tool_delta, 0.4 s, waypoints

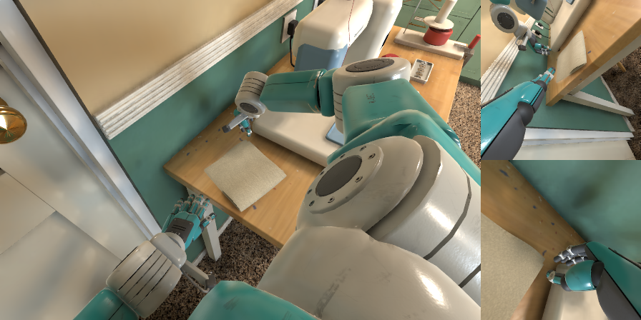R 16 436 427, 24 97 -7, -45 18 88, 18, tips 11 22 82, 14 45 83, 2 55 82, -8 58 80, -18 53 72. L -84 430 162, -6 99 16, -25 14 -96, 20, tips 37 -68 49, 17 -95 64, 3 -101 67, -12 -95 65, -26 -81 56. Head -55 52. Camera 1253, 0 79 61, 100 0 0

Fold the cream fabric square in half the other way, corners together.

R501476451499505506545t500470499i500523499m500515500r500510500l500516496 L500500500500500500499t499500501i500500501m500500500r500500500l500500500 E500499
